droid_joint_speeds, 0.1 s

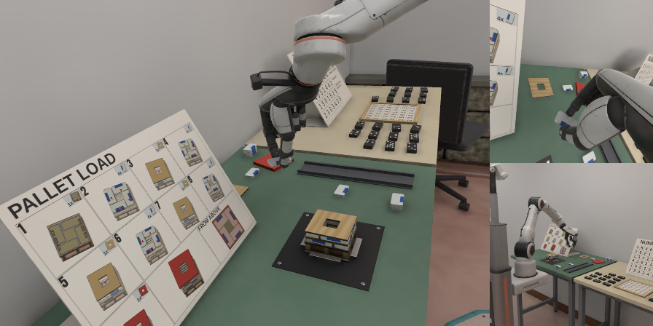R joints -24 26 91 -61 65 75, 698 154 138, 2 1 -100, 70 -71 1, 10, tips 22 43 176, 23 85 178, 9 64 89, -14 60 80, -31 59 72. Torso joints 479. Base. Camera 419 872 483, 41 -81 -42, -90 -42 -9

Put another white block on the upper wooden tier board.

[-0.42, 0.20, -0.27, -0.16, 1.10, 0.58, 1.00, 0.000, 0.000, 0.000, 0.000, 0.000, 0.000, 0.000, 0.000, 0.000, 0.000, 0.000, 0.000, 0.000, 0.000, 0.000, 0.000, 0.000, 0.000, 0.00]
